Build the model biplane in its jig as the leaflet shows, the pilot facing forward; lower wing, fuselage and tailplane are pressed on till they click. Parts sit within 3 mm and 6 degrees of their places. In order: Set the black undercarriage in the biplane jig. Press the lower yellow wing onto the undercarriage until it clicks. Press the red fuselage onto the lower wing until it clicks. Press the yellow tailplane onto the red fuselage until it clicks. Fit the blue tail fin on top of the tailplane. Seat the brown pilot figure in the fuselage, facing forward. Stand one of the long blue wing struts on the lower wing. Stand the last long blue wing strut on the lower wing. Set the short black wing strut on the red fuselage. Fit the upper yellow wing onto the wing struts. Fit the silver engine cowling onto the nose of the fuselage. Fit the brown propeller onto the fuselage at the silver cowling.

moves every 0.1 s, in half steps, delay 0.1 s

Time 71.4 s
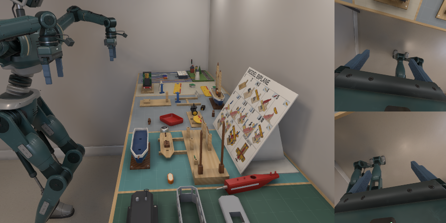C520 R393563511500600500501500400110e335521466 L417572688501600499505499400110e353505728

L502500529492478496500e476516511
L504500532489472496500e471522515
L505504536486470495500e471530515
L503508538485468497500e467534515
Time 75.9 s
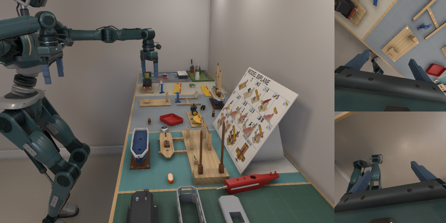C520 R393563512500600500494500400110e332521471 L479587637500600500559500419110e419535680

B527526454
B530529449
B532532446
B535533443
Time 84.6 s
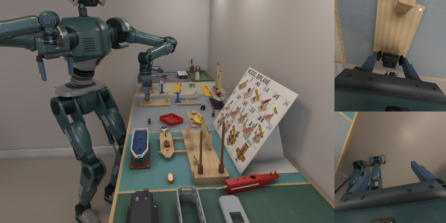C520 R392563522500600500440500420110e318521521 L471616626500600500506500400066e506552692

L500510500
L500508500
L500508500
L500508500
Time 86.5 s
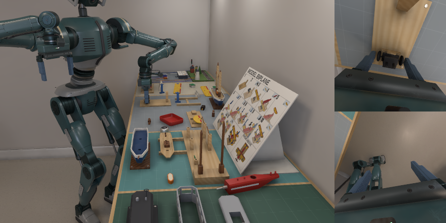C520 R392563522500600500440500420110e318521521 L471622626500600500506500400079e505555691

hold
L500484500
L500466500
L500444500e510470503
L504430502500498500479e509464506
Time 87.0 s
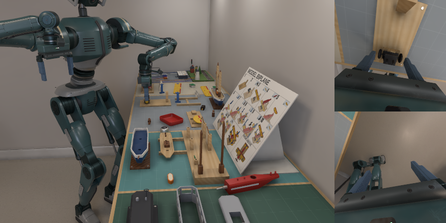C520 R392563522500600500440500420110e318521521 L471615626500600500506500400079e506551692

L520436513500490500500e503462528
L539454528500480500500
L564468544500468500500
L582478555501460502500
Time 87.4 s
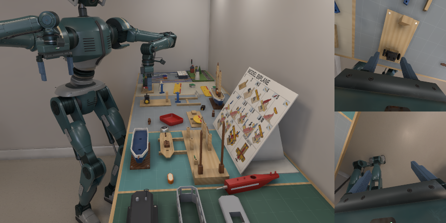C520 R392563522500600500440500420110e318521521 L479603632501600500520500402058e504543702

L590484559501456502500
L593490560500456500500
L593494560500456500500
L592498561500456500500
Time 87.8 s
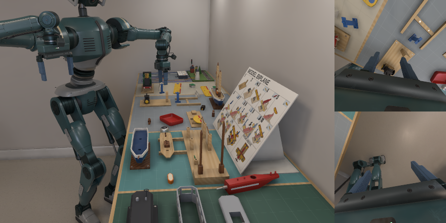C520 R392563522500600500440500420110e318521521 L497601643500600500548500412058e498539716

L592500561499456498500
L592502561500456500500
L592504561500456500500
L593508560500454500500
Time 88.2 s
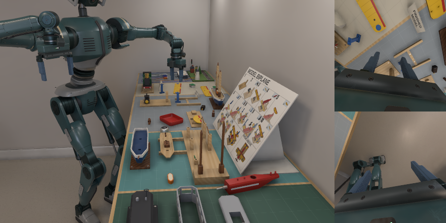C520 R392563522500600500440500420110e318521521 L517601657500600500574500433058e491536725

L592510561500454500500
L590512559500456500500
L590518559502456499500
L589522558502456499500
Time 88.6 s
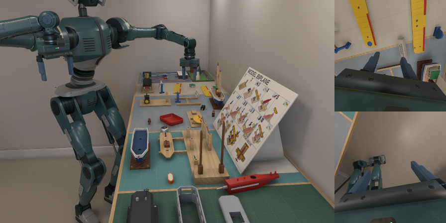C520 R392563522500600500440500420110e318521521 L537603670499600499592500462058e490536726

L588528556502458499500e520506477
L586536553500460500500e524508469
L574544544499466498500
L555552536500474497500
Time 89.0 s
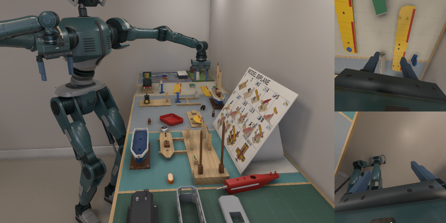C520 R392563522500600500440500420110e318522520 L558612684499600499600501495058e495538719

L533546520502484499500
L515532506
L503516500
L500506500
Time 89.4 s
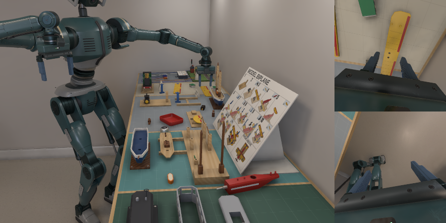C520 R392563522500600500440500420110e318522520 L562619687500600500600500503058e498541716

hold
hold
hold
hold
L502510493502498499500
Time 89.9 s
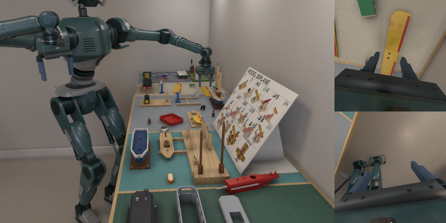C520 R392563522500600500440500420110e318522520 L562619687500600500600500502058e498541715

L506520485
L506524488502498499500
L502522496
L500514500
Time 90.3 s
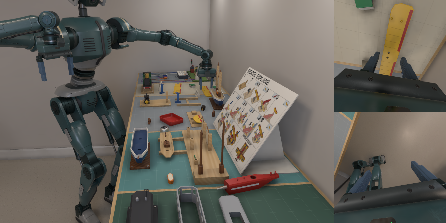C520 R392563522500600500440500420110e318522520 L563623685500600501600500504058e499543713

hold
hold
hold
L500502500
L500504500
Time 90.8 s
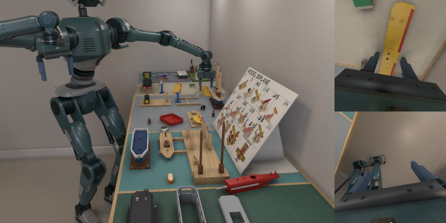C520 R392563522500600500440500420110e318522520 L563624685501600501600499504058e499544713

L500506500
L500508500
L500510500
L500508500
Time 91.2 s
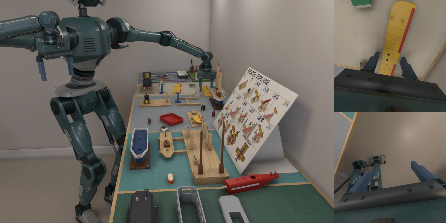C520 R392563522500600500440500420110e318522520 L563626685501600501600499504058e499545712

L500508500
L500500500
hold
hold
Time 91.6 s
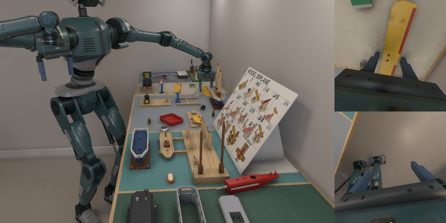C520 R392563522500600500440500420110e318522520 L563626685501600501600499504058e499545712

hold
hold
hold
L500498500
L500498500500500500478
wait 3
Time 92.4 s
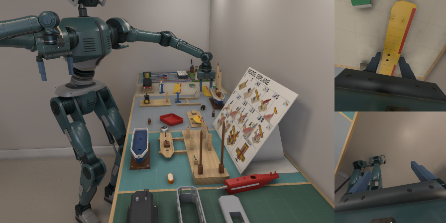C520 R392563522500600500440500420110e318522520 L563626685501600501600499504047e499545712

hold
hold
L500486500
L499466498
L493438500500502500500
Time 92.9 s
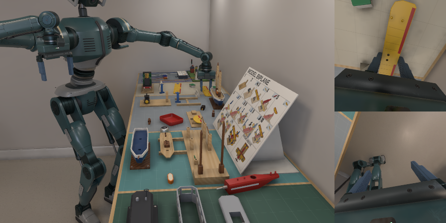C520 R392563522500600500440500420110e318522520 L563624685501600501600499504046e499543713

L486418501500504500500
L467408500500510500500
L449410499501516502500
L432420499500522503500
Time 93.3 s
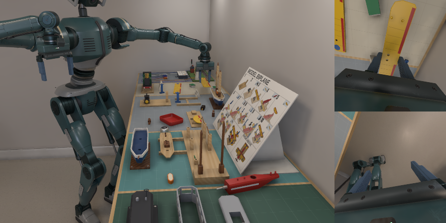C520 R392563522500600500440500420110e318522520 L558606684501600501600499498046e493537722

L419434499500526503500
L409448499498528501500
L402458500498530501500
L396468499500532503500
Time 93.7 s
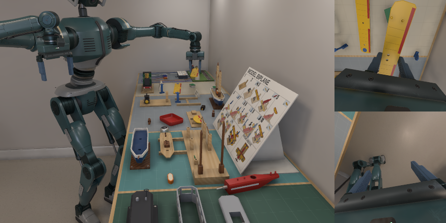C520 R392563522500600500440500420110e318522520 L543594684501600501598499482046e485533731

L395476497500532503500
L394484496500534503500
L393490498500534503500e443492534
L402496500498530501500
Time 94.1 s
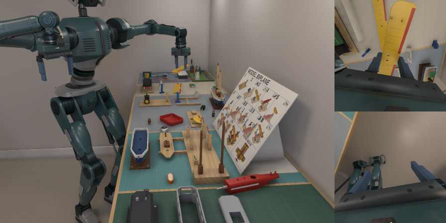C520 R392563522500600500440500420110e318522520 L520588684501600501591500459046e472528740

L415500497498526501500
L439502496500518503500
L464502499500512503500
L484502499
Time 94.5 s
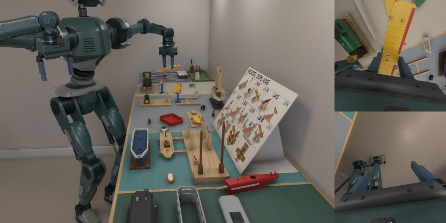C520 R392563522500600500440500420110e318522520 L501587683500600500581500441046e461527746

L494502499
hold
hold
hold
B501498501
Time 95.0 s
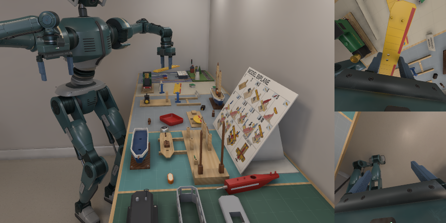C520 R392563522500600500440500420110e318522520 L500588683500600500580500440046e461527746

B503496504
B505493508
B506489511
B508486513
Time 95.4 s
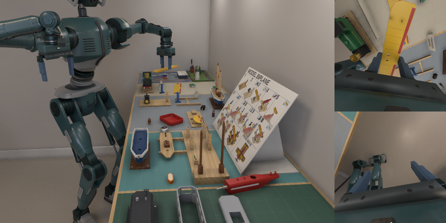C520 R394563519500600500442500419110e320522515 L499588682500600500581500442046e458527744

B510483515
B512481518
B514478521
B516476524
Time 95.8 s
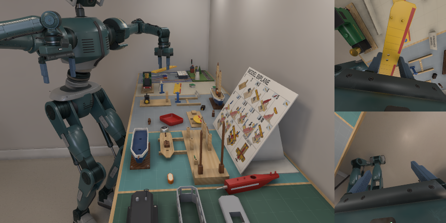C520 R399563509500600500446500416110e326522502 L495588678500600500584500446046e451527738

B517473526
B519471528
B520469530
B521468531
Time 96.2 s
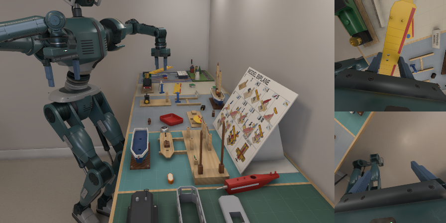C520 R409563496500600500454500411110e337522483 L490588672500600500589500454046e442527728

B522466533
B523465534
B523463535
B524463536
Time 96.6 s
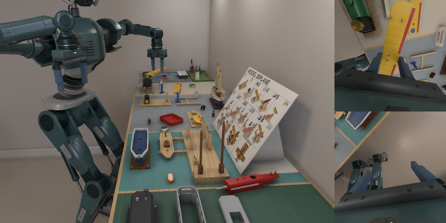C520 R423563480500600500463500407110e352522460 L485588664500600500593500463046e431527715

B525462537
B525462537
B525462538
B525462537
